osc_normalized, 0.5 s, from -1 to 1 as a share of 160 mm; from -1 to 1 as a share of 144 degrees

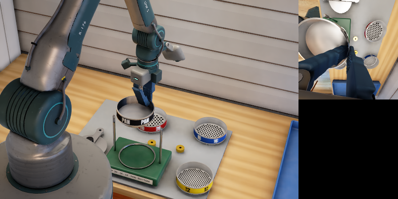R 453 -241 236, 0 1 -100, 83 -56 0, 2. Base. Camera -834 -267 1203, 80 1 -60, 3 -100 2

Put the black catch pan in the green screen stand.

[-0.042, -0.019, -0.695, -0.001, 0.001, 0.037, 1.00, 0.000, 0.000, 0.000]
